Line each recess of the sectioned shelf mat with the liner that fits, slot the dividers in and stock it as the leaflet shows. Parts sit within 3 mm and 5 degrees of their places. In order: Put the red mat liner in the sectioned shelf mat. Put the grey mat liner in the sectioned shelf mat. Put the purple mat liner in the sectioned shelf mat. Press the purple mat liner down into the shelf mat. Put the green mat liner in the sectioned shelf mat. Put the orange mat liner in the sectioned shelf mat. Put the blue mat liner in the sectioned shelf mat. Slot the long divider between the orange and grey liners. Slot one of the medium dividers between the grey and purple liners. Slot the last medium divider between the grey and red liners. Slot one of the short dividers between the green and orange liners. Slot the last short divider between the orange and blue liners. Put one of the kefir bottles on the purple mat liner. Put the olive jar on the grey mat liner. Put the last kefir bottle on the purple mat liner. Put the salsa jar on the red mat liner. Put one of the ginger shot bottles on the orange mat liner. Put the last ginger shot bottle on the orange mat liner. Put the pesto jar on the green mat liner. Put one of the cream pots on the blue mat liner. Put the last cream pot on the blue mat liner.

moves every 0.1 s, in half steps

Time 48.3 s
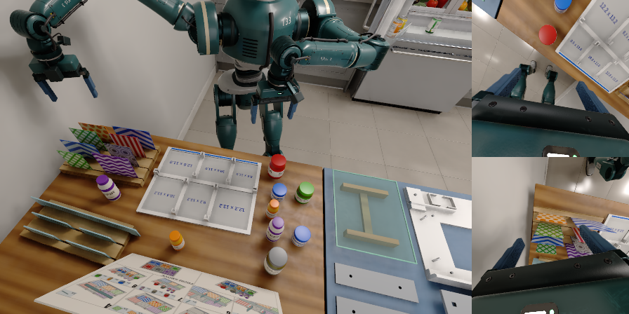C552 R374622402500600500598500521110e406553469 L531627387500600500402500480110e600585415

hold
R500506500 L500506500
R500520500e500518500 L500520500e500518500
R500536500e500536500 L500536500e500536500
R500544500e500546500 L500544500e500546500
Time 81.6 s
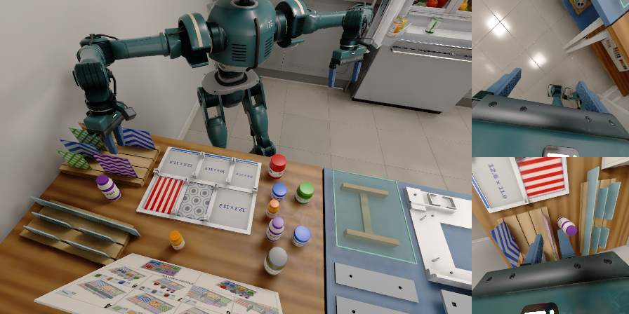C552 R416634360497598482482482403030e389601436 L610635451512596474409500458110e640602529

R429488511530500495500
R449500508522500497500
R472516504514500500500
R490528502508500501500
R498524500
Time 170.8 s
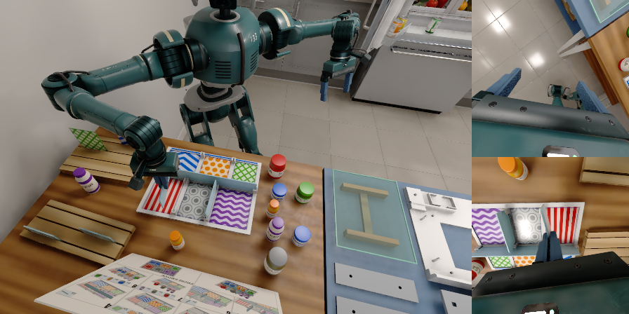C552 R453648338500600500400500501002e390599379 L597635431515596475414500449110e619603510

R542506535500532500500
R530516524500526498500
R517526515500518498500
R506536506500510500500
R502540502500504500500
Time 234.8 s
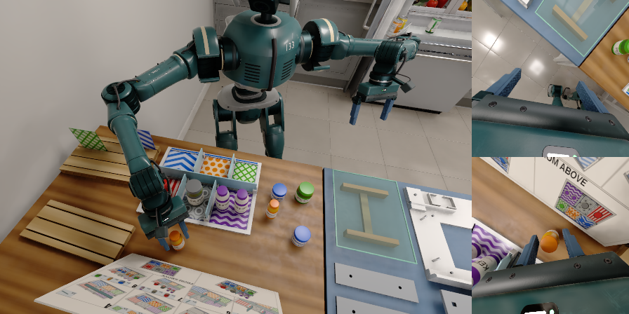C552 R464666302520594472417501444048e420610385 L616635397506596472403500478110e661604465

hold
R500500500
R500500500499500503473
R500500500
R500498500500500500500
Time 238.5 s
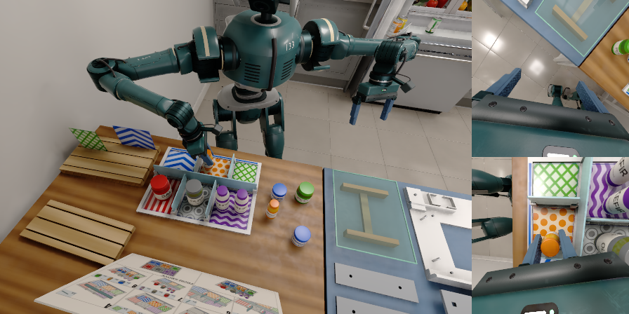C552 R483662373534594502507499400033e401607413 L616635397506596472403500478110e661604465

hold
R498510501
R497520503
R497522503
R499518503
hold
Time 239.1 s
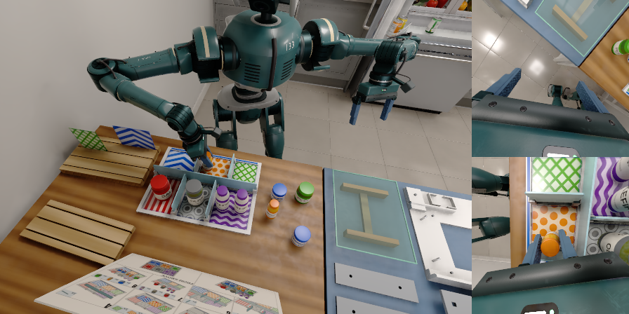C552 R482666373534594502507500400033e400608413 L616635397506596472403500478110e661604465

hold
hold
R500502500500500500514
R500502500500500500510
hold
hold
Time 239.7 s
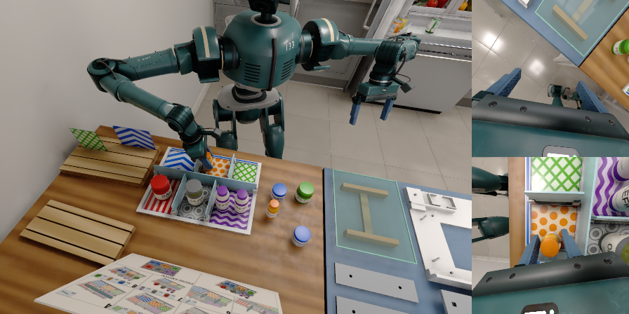C552 R482666373534594502507499400043e400608413 L616635397506596472403500478110e661604465

hold
hold
R491478499
R484454498
R478436498
R476432499500500500511
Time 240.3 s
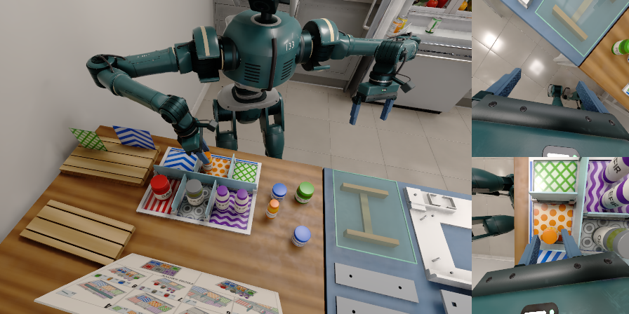C552 R479656373534594501507499400043e399606416 L616635397506596472403500478110e661604465

R482432498501500502500
R494436496501498504500
R521450481500494506500e519490450 Le498500501
R544468464498492511500
R567486446497490514500
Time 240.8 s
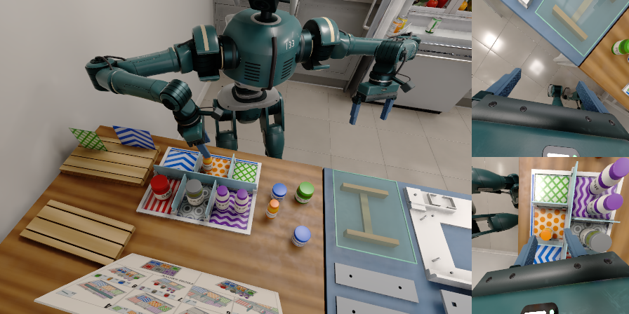C552 R481644369530595502510499401054e403604408 L616635397506596472403500478110e661604465

R582496434497490514500
R589500432497490514500e590480388
R589502432497490514500e599472400 Le499498503
R589502430497490514500e600476415
R589506430496490512500
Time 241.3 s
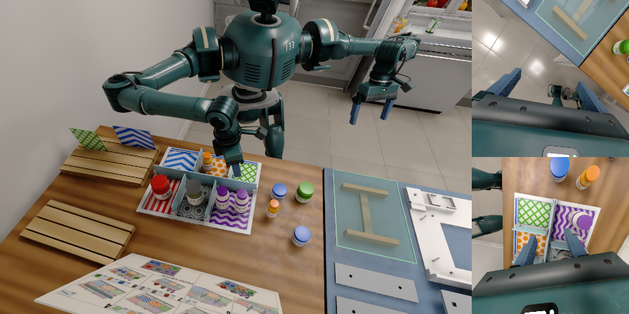C552 R504643352517599503519499402054e426600380 L616635397507596472403500478110e661604465

R589506430494490513500
R589506430495490515500
R587506430497490514500
R582508434496490512500
R567512445495490510500
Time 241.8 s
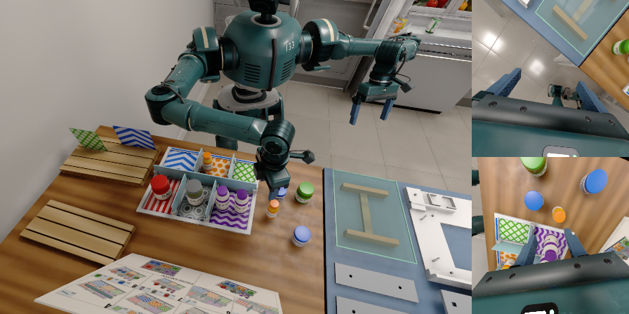C552 R529645333503600501529500404054e457598367 L616635397507596472403500478110e661604465

R549518460497492508500
R527528475497496503500
R508532488498498501500
R499524496
hold
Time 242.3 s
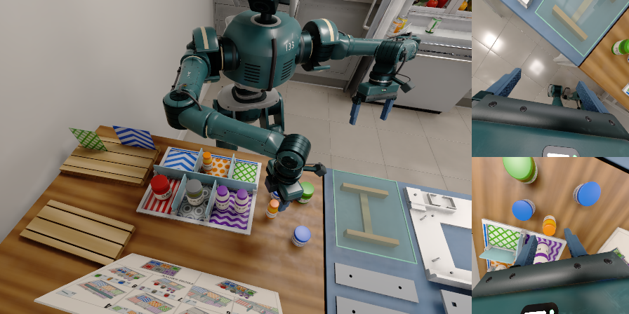C552 R533651329500600500532500405054e468600365 L616635397506596472403500478110e661604465

hold
R500500500
R500504500
R501520504
R504540505498500501495
R503556503
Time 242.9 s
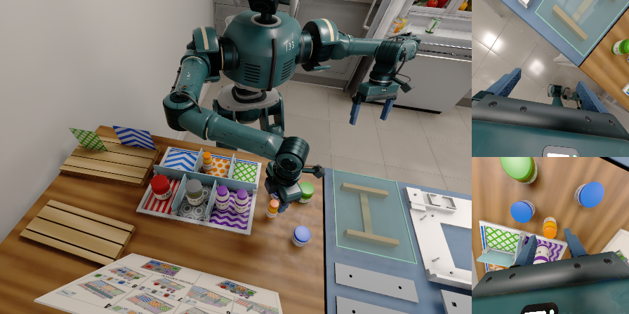C552 R534655329500600500532500405052e468602365 L616635397506596472403500478110e661604465

R501560502
R500554500
R500542500
R500522500
R500506500
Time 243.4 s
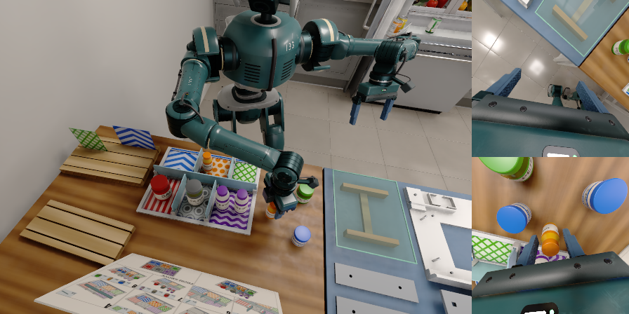C552 R534667329500600499532499405049e468608365 L616635397506596472403500478110e661604465

R500500500
R500500500500500500472
hold
hold
hold
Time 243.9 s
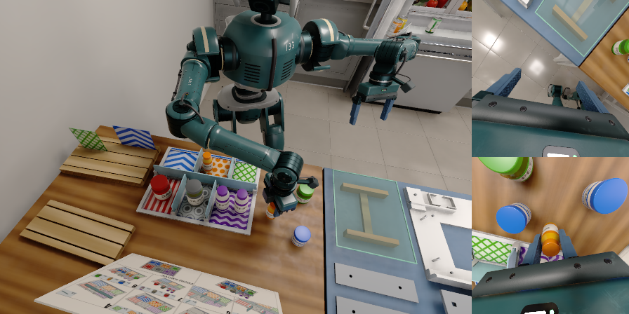C552 R534667329500600499532499405033e468608365 L616635397506596472403500478110e661604465

hold
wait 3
R500494500
R500484500
R500466500
R498448501500502500500
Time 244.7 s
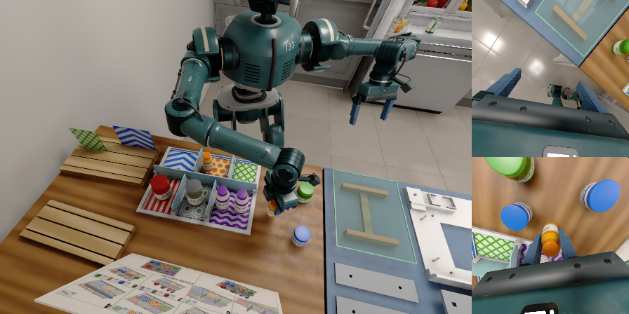C552 R534664329500600499532499405033e468606365 L616635397506596472403500478110e661604465

R494438507500504500500
R484436515500506500500
R463446538502508499500
R441458559502510499500
R423472574501512502500
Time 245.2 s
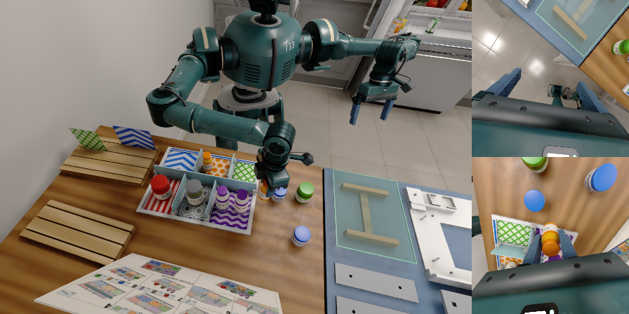C552 R525649339501600499525499403033e458599367 L616635397506596472403500478110e661604465

R419480580501512502500e404486528
R417486581503512501500e402490535
R417488581503512501500e408496539
R419492580503512501500e415496545
R421498579500512500500
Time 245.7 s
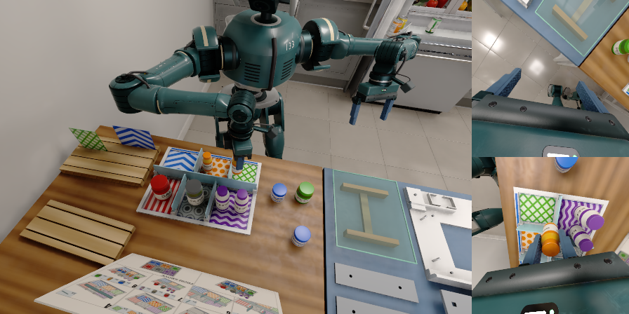C552 R506645357500600499516499401033e433597376 L616636397506596472403500478110e661604466

R425510573500512500500
R434522564503512501500
R459546544503508501500
R481564522503506501500
R494564507
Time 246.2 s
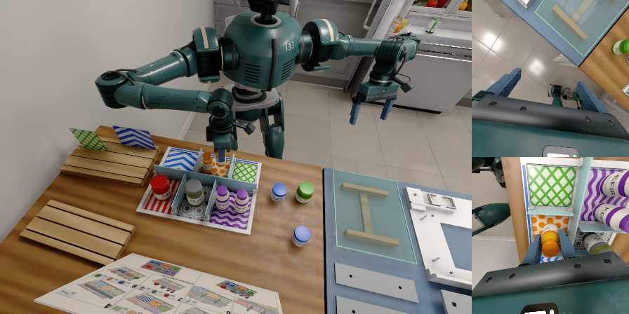C552 R492656371499600500507500400033e419602386 L616635397506596472403500478110e661604465

R498550501500502500500
R500526500
hold
R500500500
hold
R500502500
R502514499
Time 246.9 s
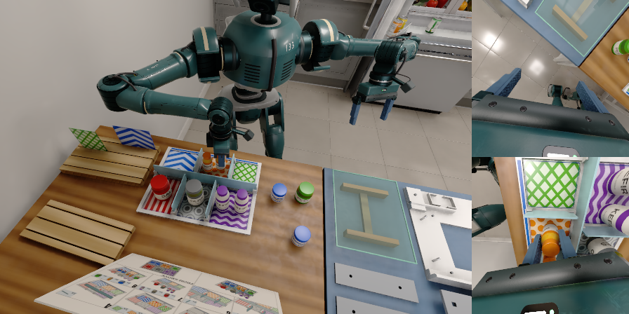C552 R492661371500600499507499400033e419605387 L616635397506596472403500478110e661604465

R503524501
R503526501
R500520500
R500512500
hold
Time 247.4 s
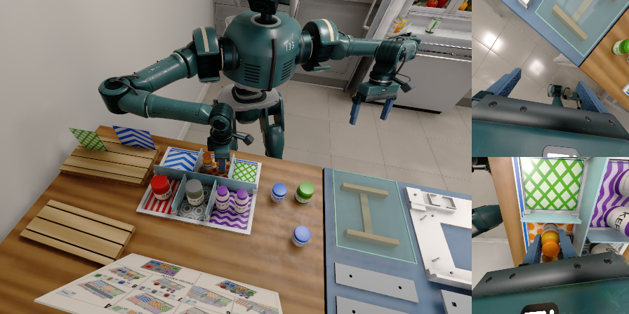C552 R492666371500600499507499400033e419607386 L616635397506596472403500478110e661604465

hold
R500504500500500500514
R500504500500500500510
hold
hold
hold
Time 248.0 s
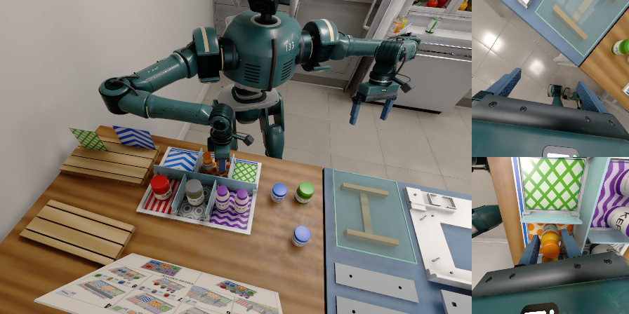C552 R492666371500600499507499400043e419607386 L616635397506596472403500478110e661604465

hold
R500476500
R500450500
R500434500e501466502
R502430499e500468500 Le501496502
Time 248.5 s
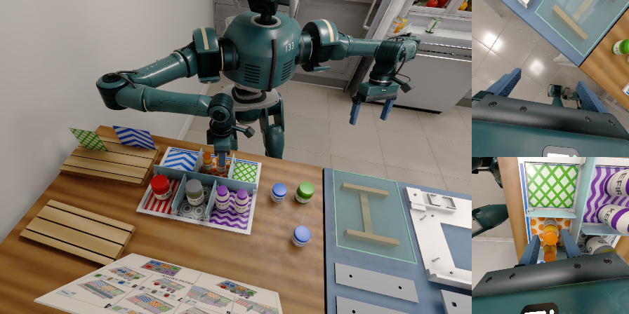C552 R492656371500600499507499400043e419603386 L616636397507596472403500478110e661605465

R504438499e503478497
R513452495e513480489
R535474486
R564486476
R588496466
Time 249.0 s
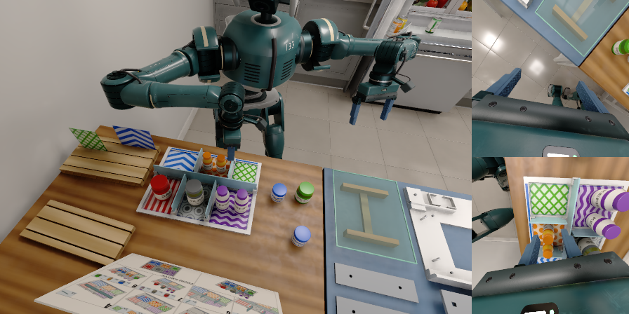C552 R502647367500600499507499400043e426598381 L616635397507596472403500478110e661604465

R602500463500500500529
R605504462
R607504461
R609506460e607492466
R609506460499500498500
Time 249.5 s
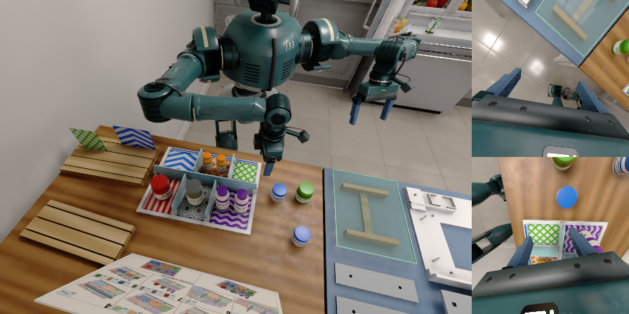C552 R530648357499600500507500400072e453597368 L616635397507596472403500478110e661604465

R606506459
R605506460
R603508461
R599510462
R580514469
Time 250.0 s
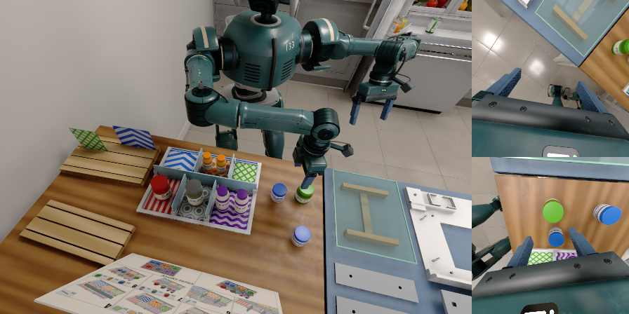C552 R556649348500600500506500400072e481597366 L616635397507596472403500478110e661604465

R560518477
R533526485
R512532493
R499524498
hold
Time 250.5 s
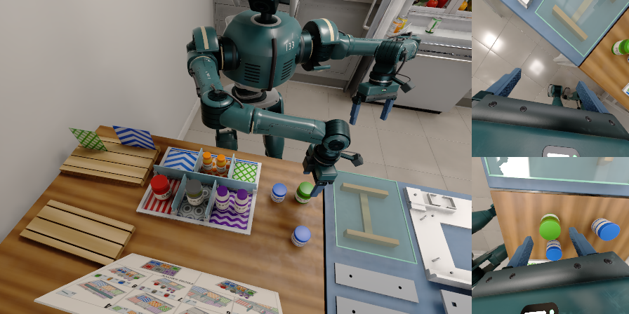C552 R562655346500600500507500400072e490601367 L616635397506596472403500478110e661604465

hold
hold
R502518499
R503540501500500500495
R503556501
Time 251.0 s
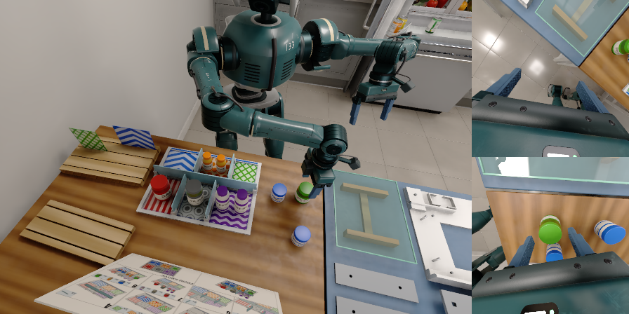C552 R562661346500600500507500400067e490603367 L616635397506596472403500478110e661604465

R500558500
R500552500
R500540500
R500522500
hold
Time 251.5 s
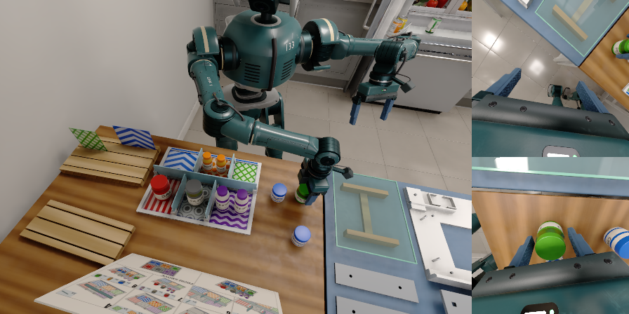C552 R563671346500600500507500400067e491609367 L616635397506596472403500478110e661604465

hold
R500500500500500500472
hold
hold
hold
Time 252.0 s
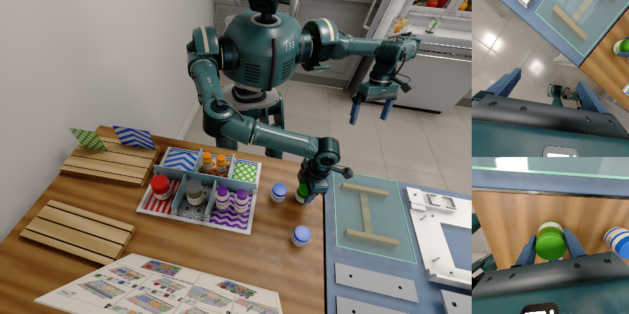C552 R563671346500600500507500400051e491609367 L616635397506596472403500478110e661604465

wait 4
R500494500
R500486500
R500468500
R500452500
R496440501
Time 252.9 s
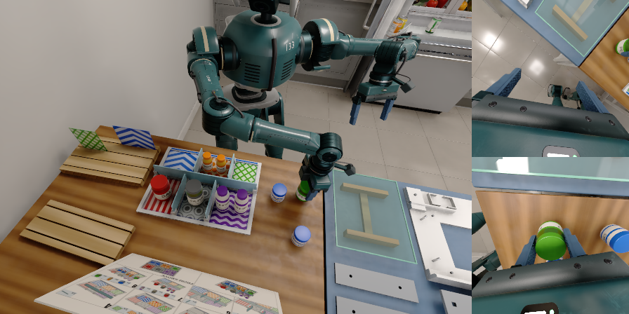C552 R562665346500600500507500400051e490606367 L616635397506596472403500478110e661604465

R489440504
R465450515
R442466527
R419480535
R408490539
